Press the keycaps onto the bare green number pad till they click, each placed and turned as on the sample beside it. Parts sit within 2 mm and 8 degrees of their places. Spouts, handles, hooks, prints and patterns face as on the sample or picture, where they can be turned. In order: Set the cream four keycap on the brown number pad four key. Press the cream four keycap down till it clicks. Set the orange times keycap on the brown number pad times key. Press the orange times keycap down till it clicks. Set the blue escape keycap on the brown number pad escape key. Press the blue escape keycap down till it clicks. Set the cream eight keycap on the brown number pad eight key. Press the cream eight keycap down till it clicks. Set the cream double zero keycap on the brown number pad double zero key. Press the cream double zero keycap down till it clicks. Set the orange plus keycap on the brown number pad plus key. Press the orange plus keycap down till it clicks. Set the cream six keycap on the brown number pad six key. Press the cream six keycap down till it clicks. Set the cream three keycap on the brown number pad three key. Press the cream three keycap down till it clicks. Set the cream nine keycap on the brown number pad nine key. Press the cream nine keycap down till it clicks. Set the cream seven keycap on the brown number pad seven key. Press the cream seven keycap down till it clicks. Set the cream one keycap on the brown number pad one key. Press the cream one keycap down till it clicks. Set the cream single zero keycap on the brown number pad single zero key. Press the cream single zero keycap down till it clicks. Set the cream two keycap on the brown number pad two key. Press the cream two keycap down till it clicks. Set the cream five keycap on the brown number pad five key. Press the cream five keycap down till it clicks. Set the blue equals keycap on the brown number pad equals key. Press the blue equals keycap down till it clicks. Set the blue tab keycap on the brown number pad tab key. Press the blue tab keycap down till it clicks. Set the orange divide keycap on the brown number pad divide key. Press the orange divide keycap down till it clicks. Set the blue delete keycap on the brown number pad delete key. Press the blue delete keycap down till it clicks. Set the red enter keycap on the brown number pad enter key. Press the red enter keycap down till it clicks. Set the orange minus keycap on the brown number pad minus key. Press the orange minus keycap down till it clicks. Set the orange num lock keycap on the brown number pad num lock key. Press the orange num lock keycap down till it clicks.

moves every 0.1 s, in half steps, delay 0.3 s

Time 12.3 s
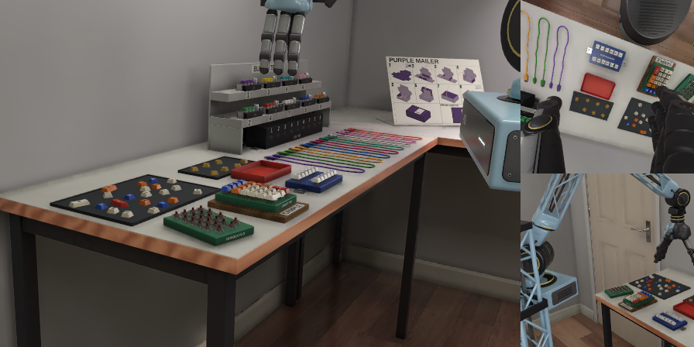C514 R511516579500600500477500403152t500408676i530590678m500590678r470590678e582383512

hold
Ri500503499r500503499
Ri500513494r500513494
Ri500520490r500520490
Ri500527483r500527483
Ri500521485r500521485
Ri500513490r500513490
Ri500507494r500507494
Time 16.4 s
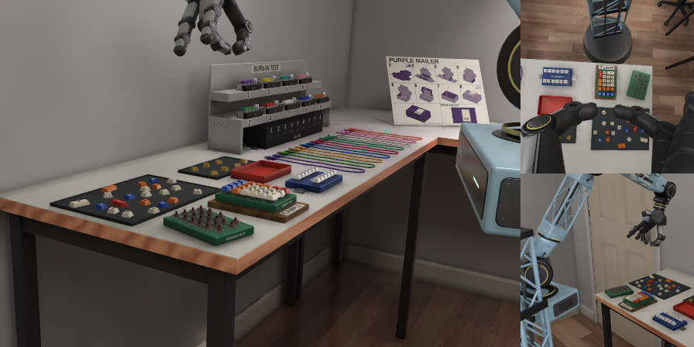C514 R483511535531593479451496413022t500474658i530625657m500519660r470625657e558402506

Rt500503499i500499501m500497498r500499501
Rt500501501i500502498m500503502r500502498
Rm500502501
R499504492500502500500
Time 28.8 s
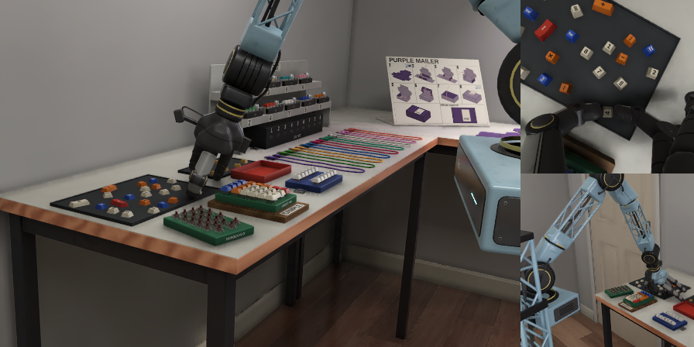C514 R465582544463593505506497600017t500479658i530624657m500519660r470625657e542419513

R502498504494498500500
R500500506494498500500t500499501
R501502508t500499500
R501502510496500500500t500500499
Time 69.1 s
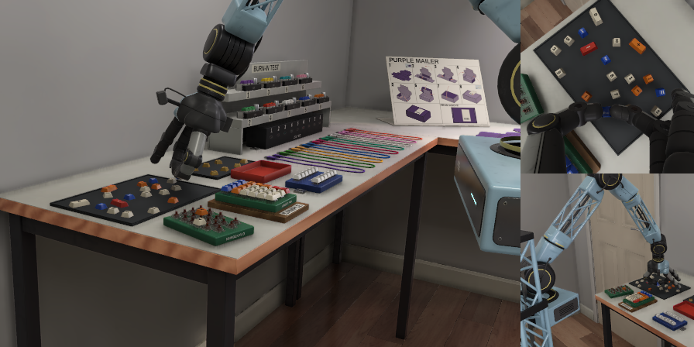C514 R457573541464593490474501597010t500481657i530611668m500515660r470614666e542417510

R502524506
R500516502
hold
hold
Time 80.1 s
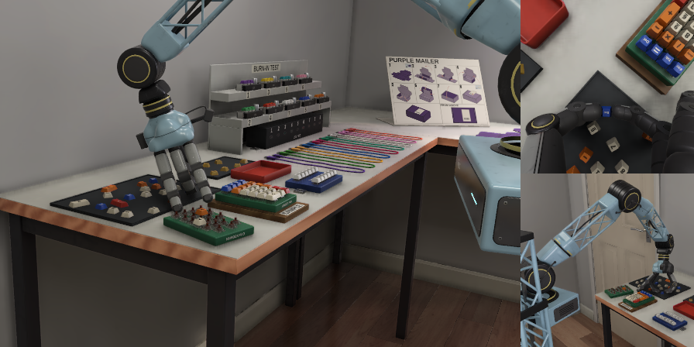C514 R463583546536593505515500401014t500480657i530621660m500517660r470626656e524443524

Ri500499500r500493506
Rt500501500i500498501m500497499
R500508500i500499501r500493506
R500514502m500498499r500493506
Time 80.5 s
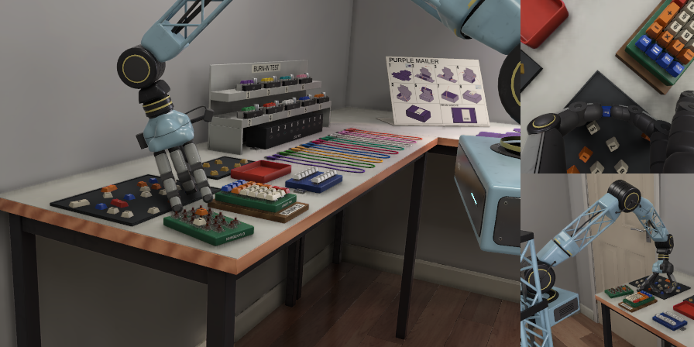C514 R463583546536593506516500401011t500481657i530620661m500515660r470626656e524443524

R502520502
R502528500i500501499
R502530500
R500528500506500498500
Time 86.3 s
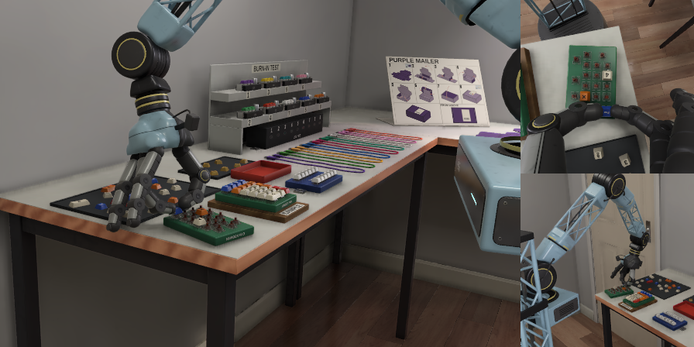C514 R463577491527593474431500428011t500481657i530610668m500515660r470611667e524429506

hold
hold
R502500500
R504500500t500502499i500501500m500497498r500499500
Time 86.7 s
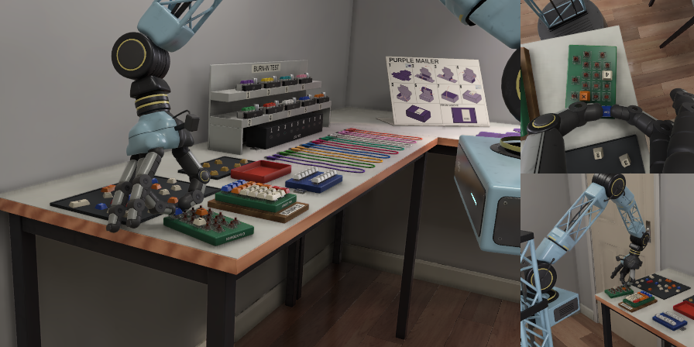C514 R463577491527593474431500428011t500481657i530610668m500515660r470611667e524429506

hold
hold
Rt500501500m500497499
hold
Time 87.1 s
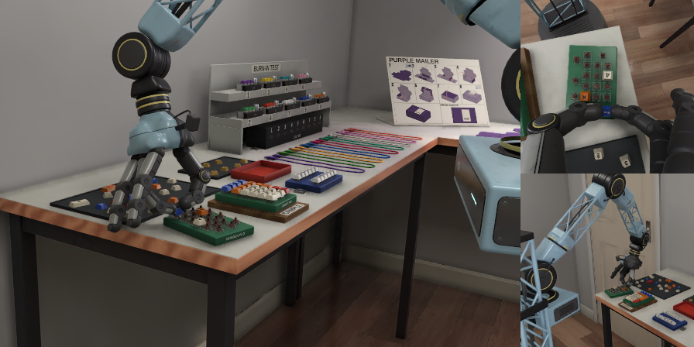C514 R463577491527593474431500428009t500482657i530611668m500514660r470610668e524429506

hold
R500496500
R500492500
R500488500
R500488502m500498499
R498490504t500501500
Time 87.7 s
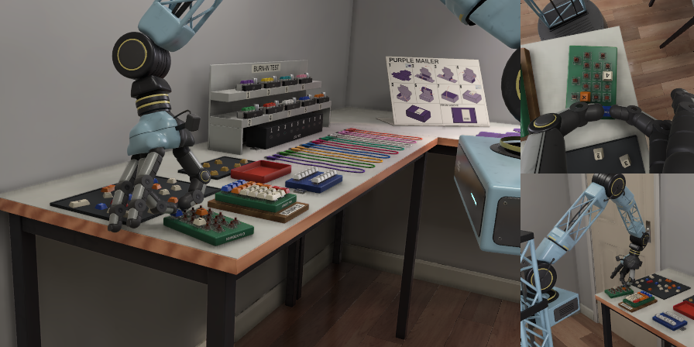C514 R463577491527593474431500428007t500483657i530611668m500513660r470610668e525429506

R496494504t500499501i500507495m500501501r500508495
Rt500503501i500514489m500498501r500515489
Rt500505501m500497501
Rm500496501
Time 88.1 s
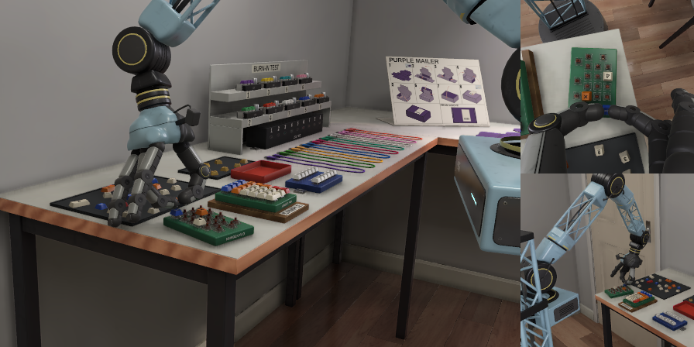C514 R463575492527593474431500428005t500483657i530611668m500511659r470610668e525428506

R500500498t500505500m500496500r500502498
R502504494t500504500
R501508492t500501499i500499500m500497498r500499501
R502512496t500501499i500494505m500496498r500494505
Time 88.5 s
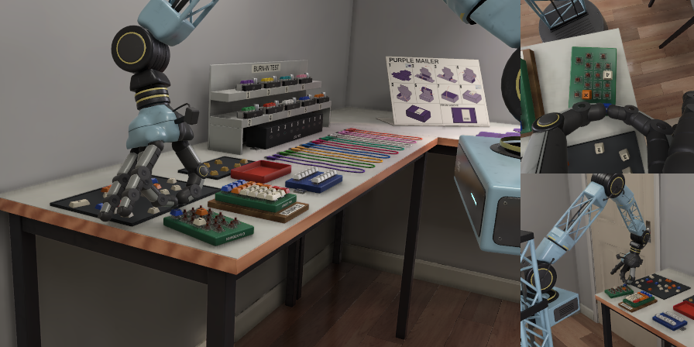C514 R463574492527593474431500428000t500487658i530624658m500509660r470624657e525428506

R500514500i500494505r500493506
R500514500t500502499i500495504r500492506
R500512500i500494505r500493505
R500516500t500503499i500494505m500494497r500494504
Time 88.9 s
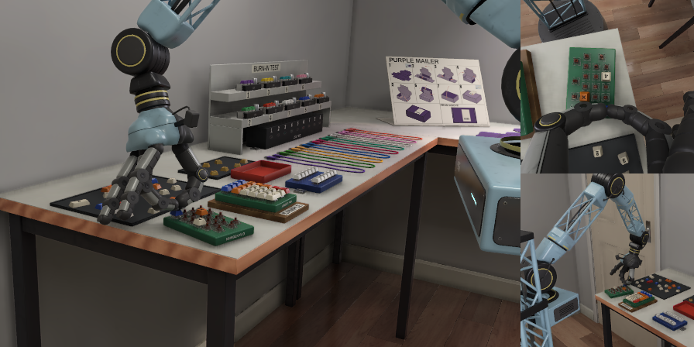C514 R463576491527593474431500428000t500488658i530621660m500508660r470621660e524429506

R500516500t500504498i500492505m500492496r500492505
Rt500504499i500492505r500492505
Ri500492505r500492505
Ri500492505r500492505
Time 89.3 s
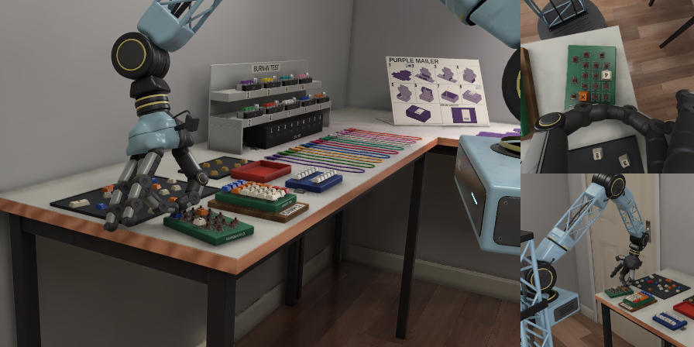C514 R463578491527593474431500428000t500489656i530614666m500507659r470613666e524430506

Ri500492505r500492504
R498502500500502500500t500502500i500497502m500494498r500497502
R496482504500506500500t500497501i500509495m500502500r500510494
R491470515500514500500t500492502i500519487m500509501r500516490
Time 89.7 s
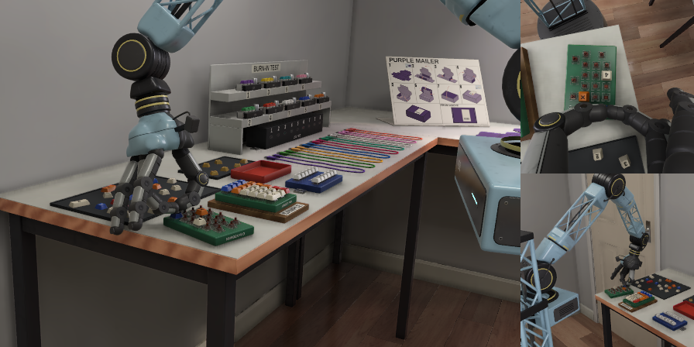C514 R463578491527593474431500428000t500489656i530604672m500507658r470603672e524430506

R486470529500526500500t500490502i500520486m500512501r500516489
R481484540500536498500t500492501r500513490
R477494544500540498500i500507494r500509493
R477498542500540500500t500498500r500506495
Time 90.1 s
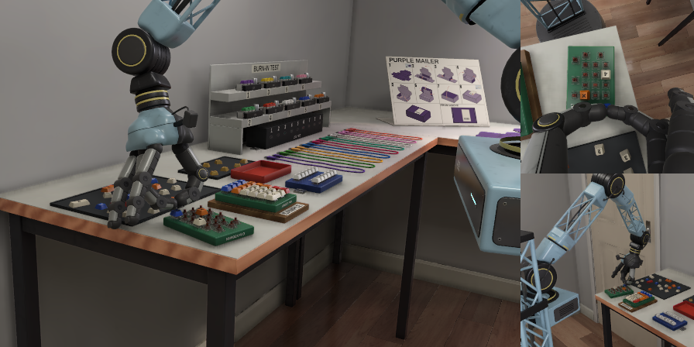C514 R462575492525593473427500431001t500486657i530611668m500510659r470609668e526428506

R479500542500540500500r500504497
R479500542500540500500
R477500542500540500500
R477500540500540500500
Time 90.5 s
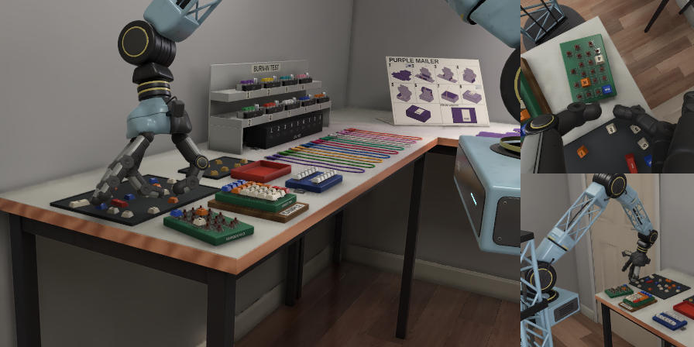C514 R457572501517593467410501456017t500479658i530624657m500519660r470623658e528428510

R479502542500540500500
R479500544500540500500
R479500544500538502500
R479500540500538502500
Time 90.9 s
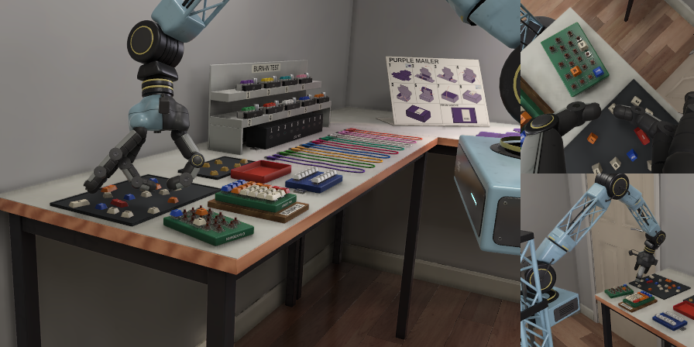C514 R453572509509593463402501480018t500478658i530625657m500520660r470625656e528429512

R479500542500540500500
R479498542500540500500
R477498542502540500500
R479500542502540500500
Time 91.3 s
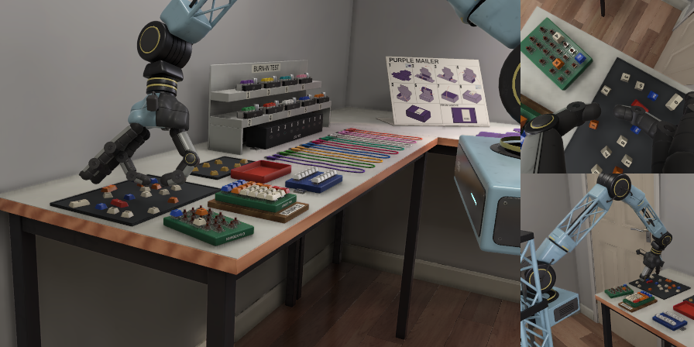C514 R448573518497593462401501512018t500478658i530625657m500520660r470625656e530430515

R479500542500540500500
R481506540500536500500
R483514535500532500500
R486524523500522500500
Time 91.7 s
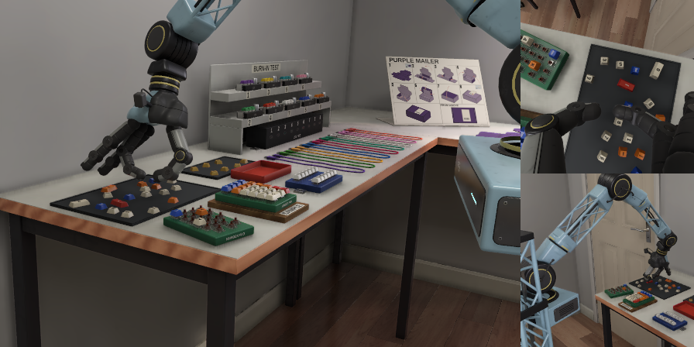C514 R443572526488593465407502536018t500478658i530625657m500520660r470625656e530431516

R493528513500512502500
R498522504
R500510500
hold
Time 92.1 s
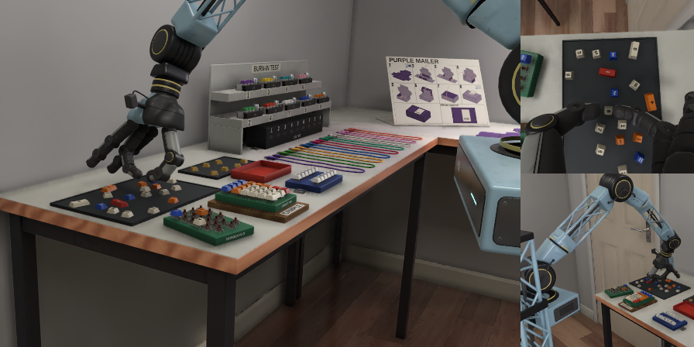C514 R440575533481593467417503556018t500478658i530625657m500520660r470625656e529433517

hold
hold
hold
R502506502502502502500
R502512502504502502500
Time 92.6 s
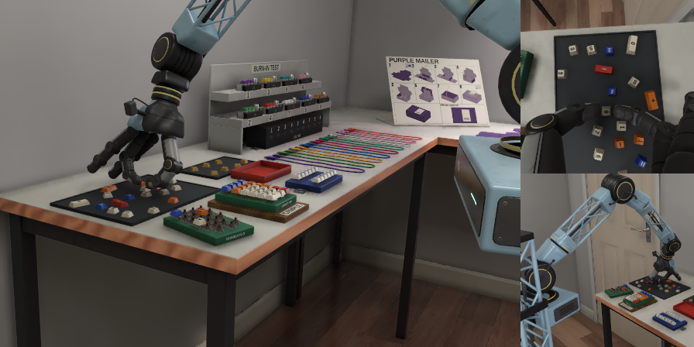C514 R439578534480593468418502557018t500478658i530625657m500520660r470625656e528434519

R502520502
R500526500502500502500
R502524500
R502512500
R500506500r500499501
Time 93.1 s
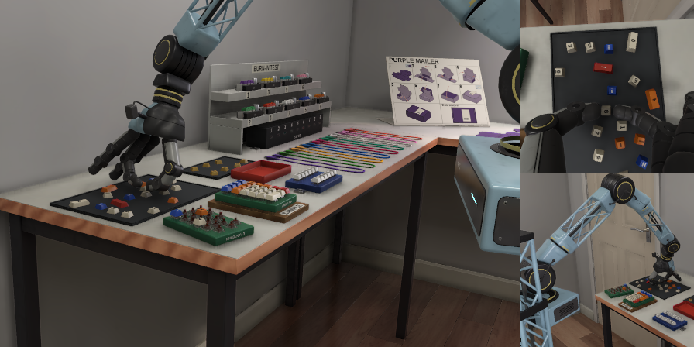C514 R439580534479593470419500558018t500478658i530625657m500520660r470625656e528434519

R500506500500500500500
Rr500498502
hold
Rt500501501m500499500
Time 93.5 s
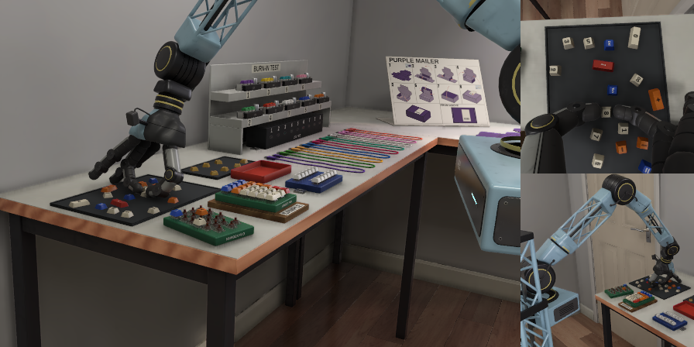C514 R440583534478593471419499558017t500479657i530625657m500519660r470626656e528436520

Rt500504501m500495500r500499501
hold
Rt500503501m500496501
Rt500498501m500500501
Rt500499500i500497503m500498499r500497502
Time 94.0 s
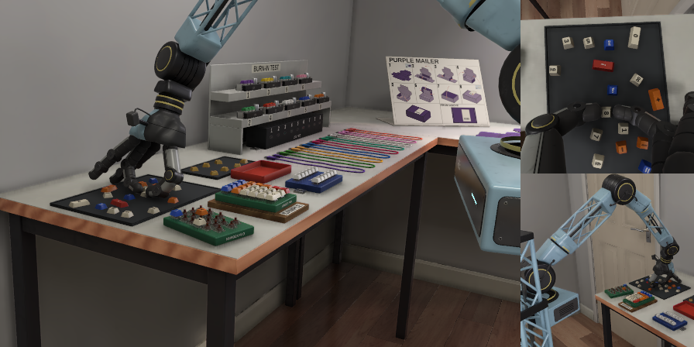C514 R440583534477593471419498558014t500480657i530625657m500518660r470626656e528435519

Ri500493506r500495504
Rt500501500m500497499r500494505
Rr500493506
R500510500i500495503r500493506
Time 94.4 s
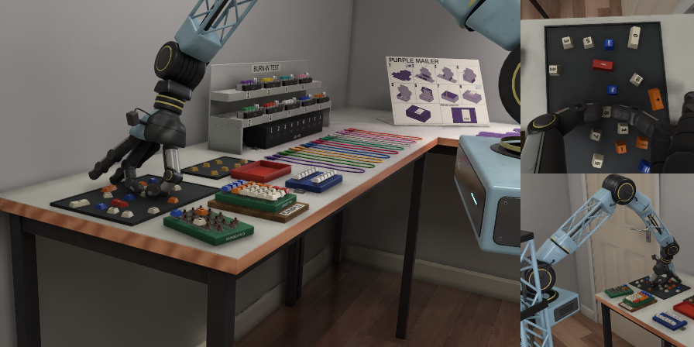C514 R440583534477593471419498558011t500481657i530622659m500515660r470625657e528435519

R500516498i500495504r500493506
R500524498i500495503r500493506
R500528498
R502528500
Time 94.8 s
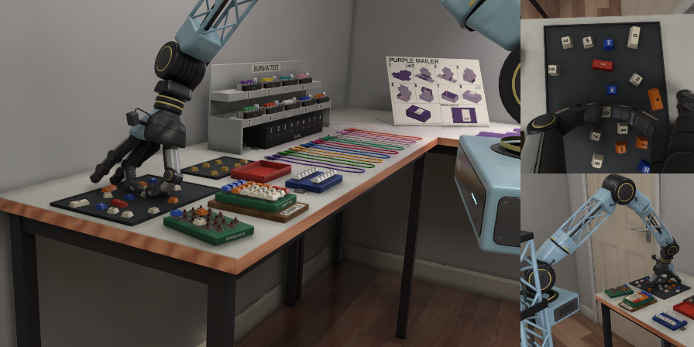C514 R439583534477593472419497558011t500481657i530616664m500515660r470624658e528435520

hold
R502524500
R502522498
R502518498
R502516498
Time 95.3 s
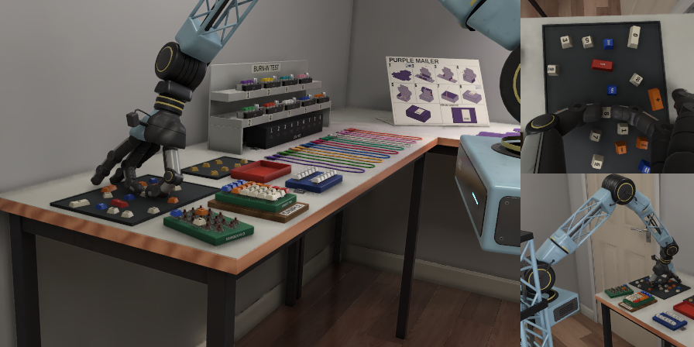C514 R439583534477593472419497558011t500481656i530612667m500515659r470624658e528435519

R502512500
R502510500
R500508498
R502504498
R502502498
R500500498i500500501r500492506
R500496498
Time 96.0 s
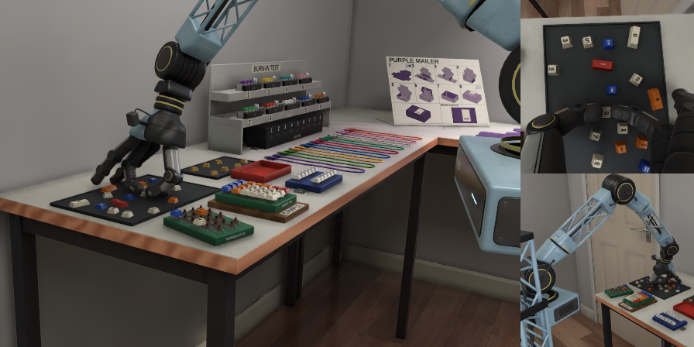C514 R439583534477593472419497558011t500481657i530612667m500515660r470623658e528435519

R500490498
R502486498t500502499r500492506
R500482498i500500499
R500482498
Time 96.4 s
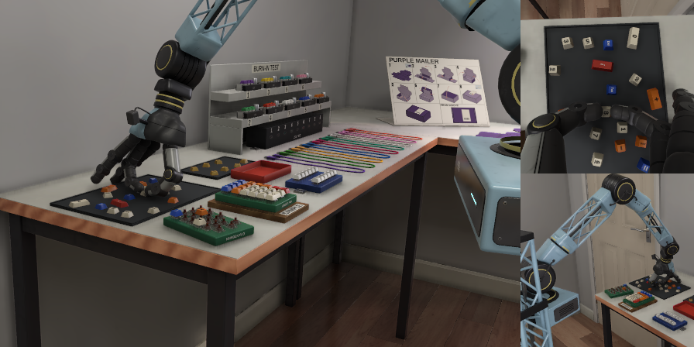C514 R440582534477593472419497558011t500481658i530612667m500515660r470620661e528435519

R500486500i500500499r500495504
hold
hold
hold
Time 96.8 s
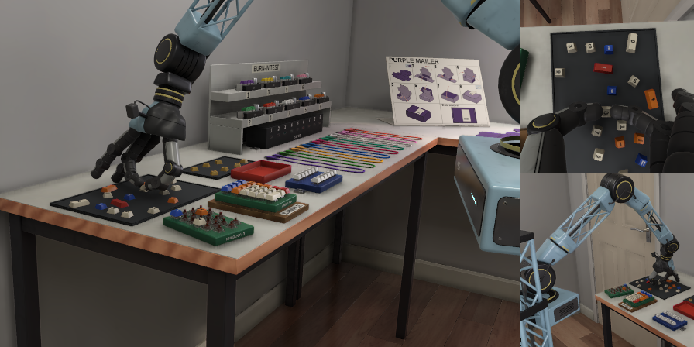C514 R440578534477593471419498558011t500481658i530611667m500515660r470614665e529433518

hold
R509488487500502500500
R520478470t500503499i500499501r500499501
R538476445500504500500
R553486426498506498500
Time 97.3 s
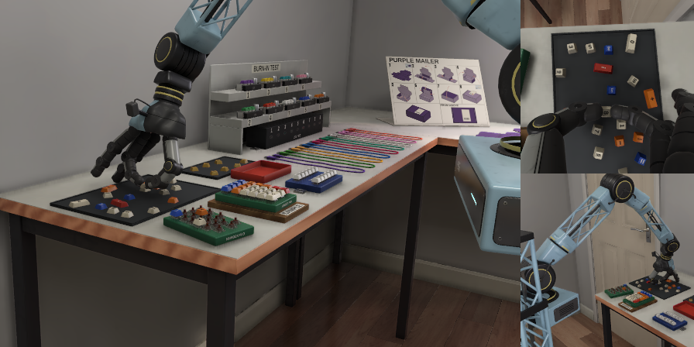C514 R440578534477593471419499558011t500481658i530611667m500515660r470612667e530432518

R562492413498508498500t500502499r500501499
R564492413500508498500
R564492413500508498500
R562492413498506498500r500499501
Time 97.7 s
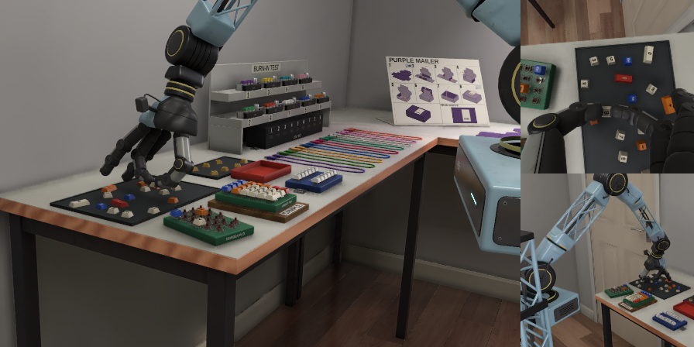C514 R450574520476593471421499562010t500482658i530610667m500515660r470611668e536422511

R562494413498506498500
R560494415498506498500
R554498424498506498500r500501499
R545502436498506498500
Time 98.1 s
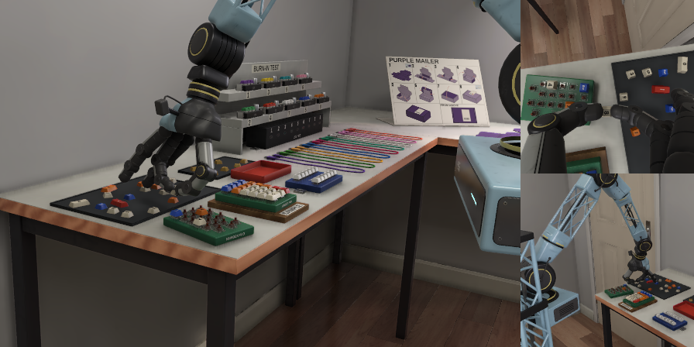C514 R461573504475593472424500565010t500482658i530610667m500515660r470612667e542415506

R531510460
R516514477r500499500
R506512494
hold
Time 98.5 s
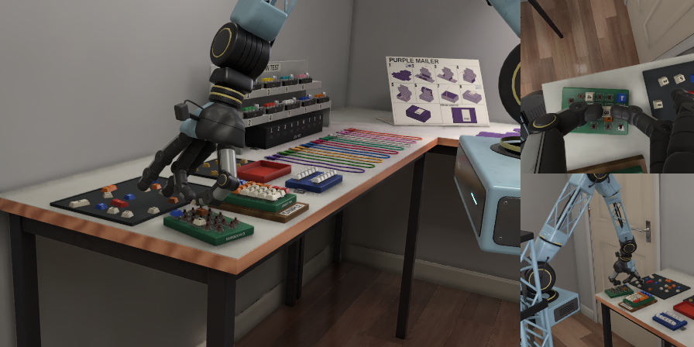C514 R472573489475593473428501569010t500482658i530610668m500515660r470612667e547409500

hold
hold
hold
hold
hold
